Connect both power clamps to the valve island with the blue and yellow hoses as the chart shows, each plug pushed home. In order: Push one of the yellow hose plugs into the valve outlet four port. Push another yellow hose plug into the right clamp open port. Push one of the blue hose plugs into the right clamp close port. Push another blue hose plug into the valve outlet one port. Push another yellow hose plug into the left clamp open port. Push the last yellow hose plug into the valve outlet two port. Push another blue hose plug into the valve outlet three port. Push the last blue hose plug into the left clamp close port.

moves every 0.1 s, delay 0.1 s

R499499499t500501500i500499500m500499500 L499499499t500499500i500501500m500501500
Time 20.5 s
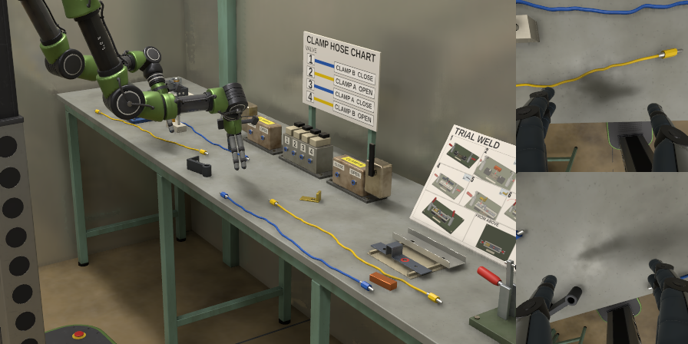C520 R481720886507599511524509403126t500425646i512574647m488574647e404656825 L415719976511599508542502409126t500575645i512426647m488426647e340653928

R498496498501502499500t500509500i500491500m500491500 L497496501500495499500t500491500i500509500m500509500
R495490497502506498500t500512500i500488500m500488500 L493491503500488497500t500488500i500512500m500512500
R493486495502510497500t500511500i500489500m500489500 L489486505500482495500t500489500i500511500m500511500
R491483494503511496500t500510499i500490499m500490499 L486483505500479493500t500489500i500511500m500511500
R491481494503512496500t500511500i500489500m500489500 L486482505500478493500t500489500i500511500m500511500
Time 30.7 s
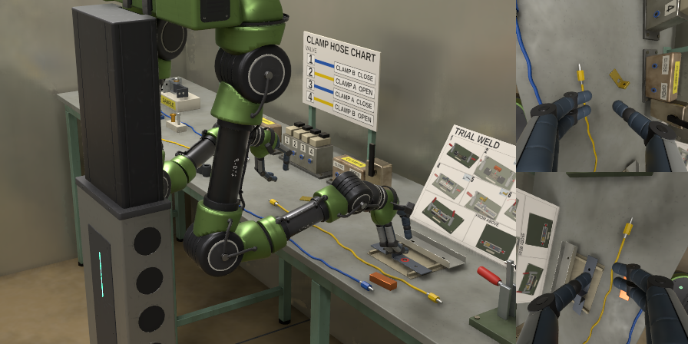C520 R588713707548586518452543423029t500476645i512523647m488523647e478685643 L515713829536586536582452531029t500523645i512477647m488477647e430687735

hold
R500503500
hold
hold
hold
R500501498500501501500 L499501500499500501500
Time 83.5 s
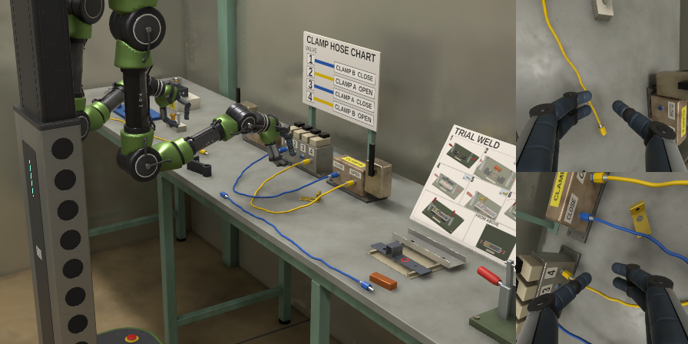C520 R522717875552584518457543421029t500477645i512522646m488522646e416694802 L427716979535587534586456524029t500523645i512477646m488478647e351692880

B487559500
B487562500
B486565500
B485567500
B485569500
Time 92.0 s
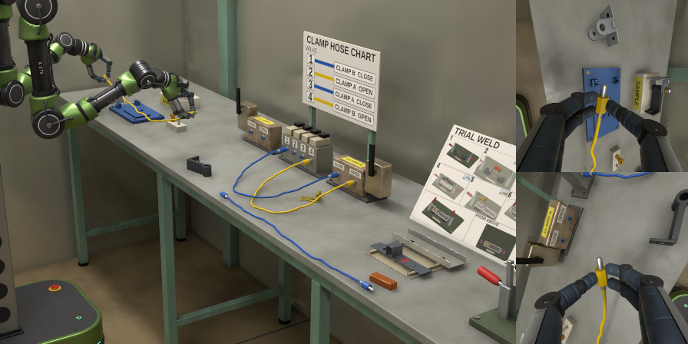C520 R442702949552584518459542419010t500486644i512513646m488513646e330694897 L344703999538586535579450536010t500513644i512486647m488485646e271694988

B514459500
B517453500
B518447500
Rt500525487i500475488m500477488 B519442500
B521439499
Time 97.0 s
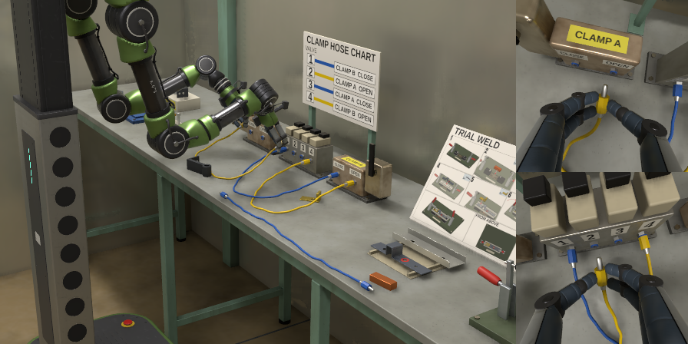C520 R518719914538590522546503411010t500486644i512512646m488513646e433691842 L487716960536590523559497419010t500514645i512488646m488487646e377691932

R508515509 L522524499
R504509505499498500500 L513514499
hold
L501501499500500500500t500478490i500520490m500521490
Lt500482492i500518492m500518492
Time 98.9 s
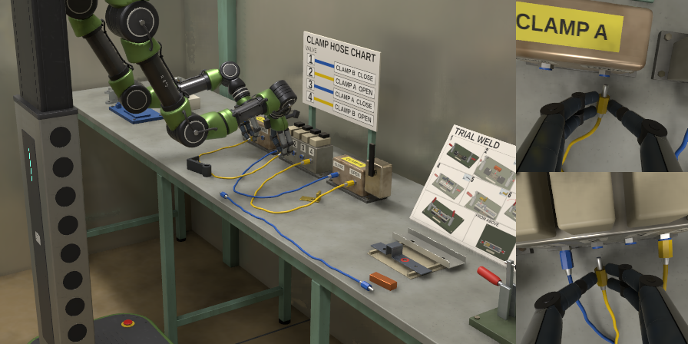C520 R521727917516598509550500414010t500486644i512512646m488513646e448685852 L494727960516598510555500417010t500515645i512488646m488487646e395684939

R505503504492501512500 L504502505493498511500
R507501505495501507500 L507501506496499506500
R508499506 L508500506
R507498505 L507499505499500501500
R506499504 L505498504
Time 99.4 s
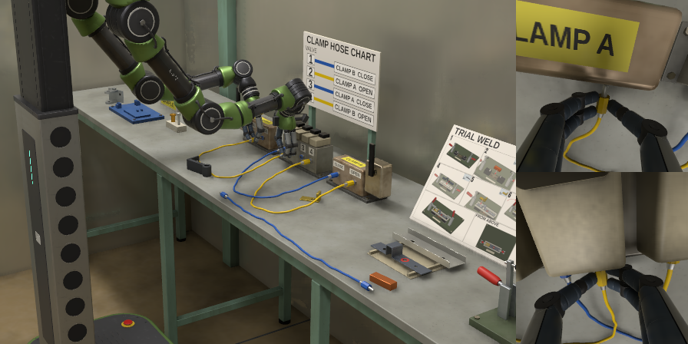C520 R523729919499600499549499413010t500486644i512512646m488513646e458677858 L496729962501600501558500418010t500515645i512488646m488487646e405677944

Rt500524489i500475487m500475486 L503498502
R502499501 Lt500477489i500519491m500520490
Lt500474487i500521490m500522489
Lt500472484i500523488m500524487
Lm500524488
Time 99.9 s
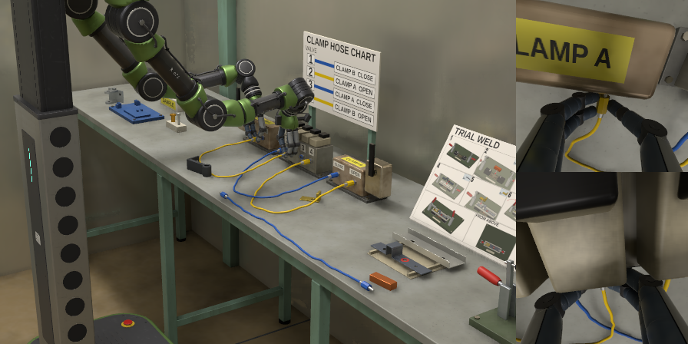C520 R524729920498600498549499413010t500485644i512512646m488512645e460676860 L498728963500600500558500418010t500515645i512488646m488487645e407676945

Lt500472485
L502499502
L506499505
L510499507
L512499509
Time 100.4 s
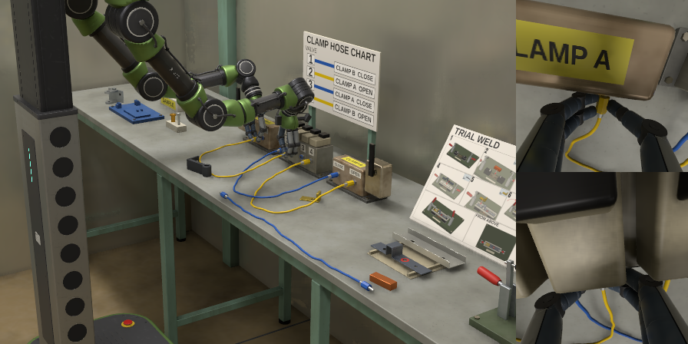C520 R524729920499600499549499413010t500485644i512512646m488512645e460675860 L498729963500600500558500418010t500514645i512488646m488487645e407675945

L512499508
L512498509
L512498509t500470483i500523489m500522490
Rt500526487m500477487 L509499507
hold
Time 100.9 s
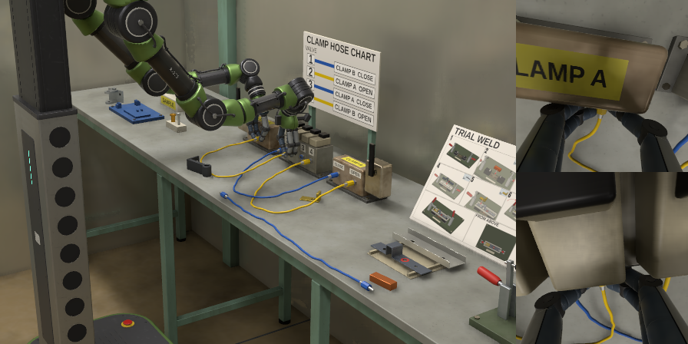C520 R524729920499600499549499413010t500485644i512512646m488512645e460675860 L500729964499600499557500418010t500514645i512488646m488486646e411672947

hold
hold
R505500504
R509500506 L507499506
R512500508 L506499506
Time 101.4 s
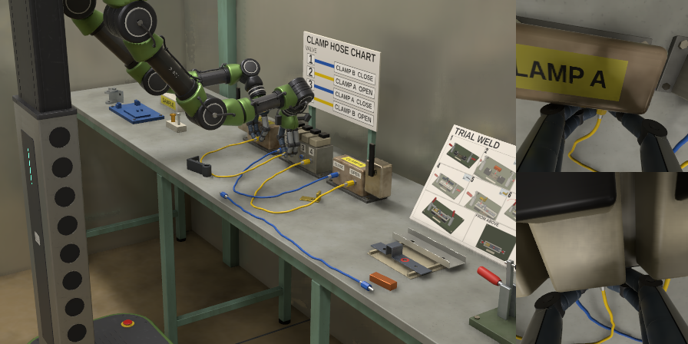C520 R524729920499600499549499413010t500485644i512512646m488512645e461675860 L501729964499600499557500418010t500514645i512487646m488486646e412671947

R513500509
R513499509 L506499505
R514499509501500499500t500528484i500477488m500480490 L506499505
hold
hold
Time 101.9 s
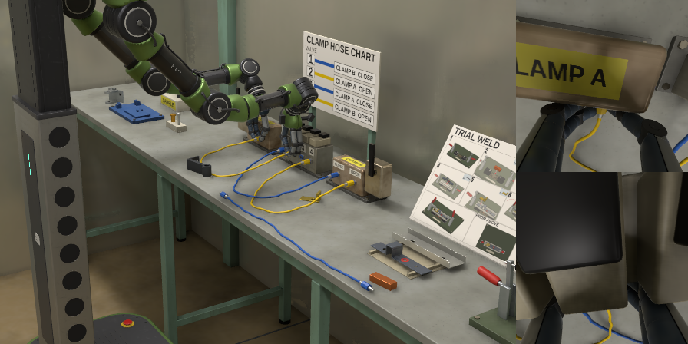C520 R527729922497600498549500413010t500485644i512512646m488513645e465671862 L500728964499600500557500418010t500514645i512487646m488486646e411672947

hold
hold
R507499504t500521490i500482492m500484493 L503499504t500477488i500518492m500517493
R503499502t500507497i500494498m500494498 L501499502t500492497i500506498m500506498
R500499500t500499500i500501500m500501500 L499499501t500501500i500499500m500499500
R498499499t500498500i500502500m500502500 L497499500t500502500i500498500m500498500
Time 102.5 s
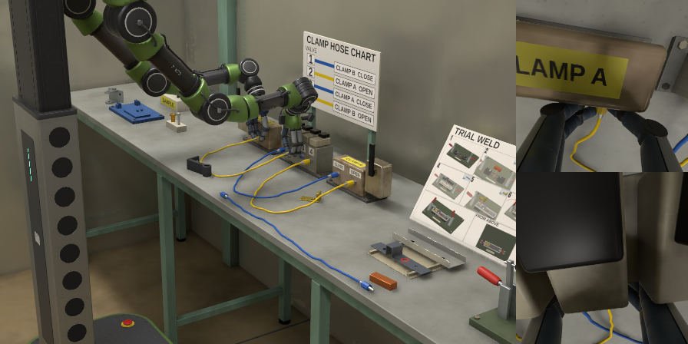C520 R527729922498600498549500413012t500485644i512513646m488514646e464672862 L500728964500600500558500418011t500515645i512487646m488486646e411672947

R497499498t500497500i500503500m500503500 L497499499t500503500i500497500m500497500
R495496497t500496500i500504500m500503500 L494496498t500503500i500496500m500496500
R492486494501501500500t500493501i500509500m500506501 L488485497t500506500i500493500m500494500
R488476489502503499500t500495501i500509500 L481473496500498499500t500506500i500494500
R486473484503509498500i500505500 L473469500501492496500t500504500i500495500
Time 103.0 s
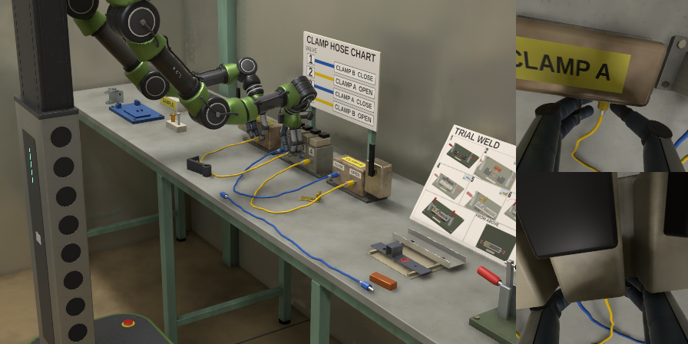C520 R526727921499600500548500412024t500479644i512520647m488519646e462674861 L499726964500600500558500418023t500521645i512481646m488480646e408675946

R486475481505514496500 L468473505501486493500
R487480478507518495500m500501500 L464480511501481492500
R489484475508520494500i500499500 L463486515501480491500
R491489473508520494500 L463491519501479490500
R492492471508520494500 L463494520501479490500
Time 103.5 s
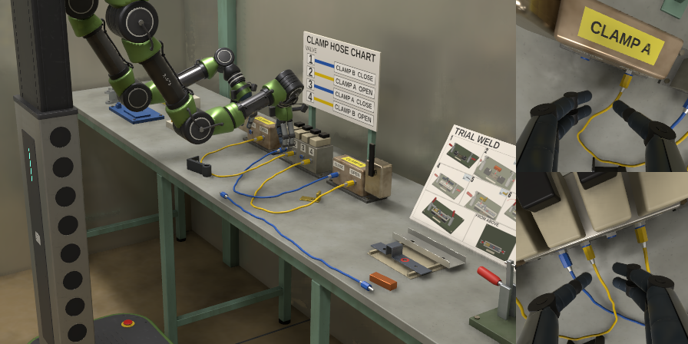C520 R521718913506600508528506404028t500477645i512523647m488522647e451683852 L486717967510599503574494433029t500524646i512478646m488478646e393684942

R492495470508520494500 L462496520502479490500
R491496469508521494500 L462497519502479491500
R491497469508521494500 L462498518502479491500
R491498470508520494500 L462499519501479490500
R491499470508520494500 L462500518502479490500
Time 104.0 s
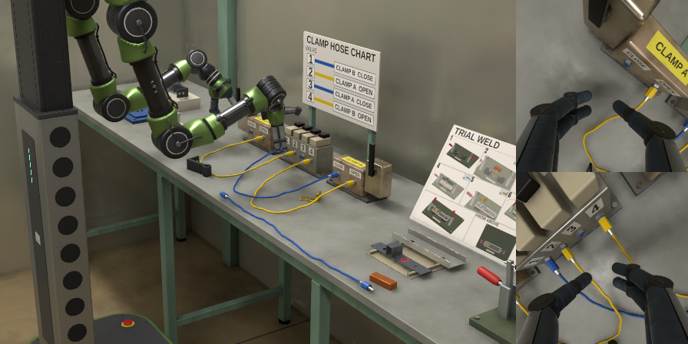C520 R518716901518597516500516401028t500477645i512522647m488522647e436691841 L471715976522597510589484457029t500524646i512477646m488478646e374691936

R490500470508520494500 L462500518502479490500
R490500470508521494500 L462500517502478490500
R489501470508521494500 L461500517502478490500
R489501471508520494500 L461501516502479490500
R489501471508520494500 L461501516502479490500
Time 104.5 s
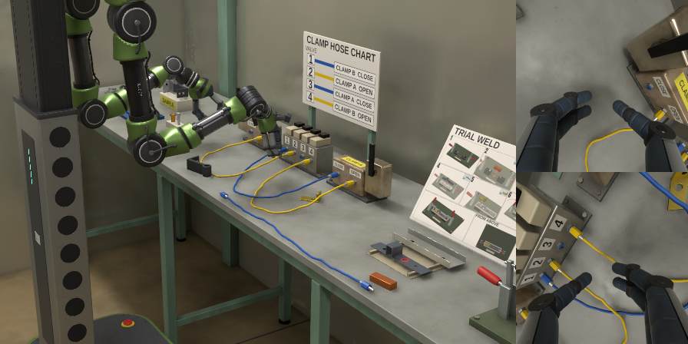C520 R515716889531593520474528408028t500477645i512522647m488522647e418694832 L456716984532593520595471485029t500524646i512477646m488478646e357694926

R489501471508520494500 L461502516502479490500
R489501471508521494500 L462502516502479490500
R489502471508521494500 L463502516502479491500
R490502472507520494500 L465501514502481492500
R492501480505514495500 L475501510501486494500
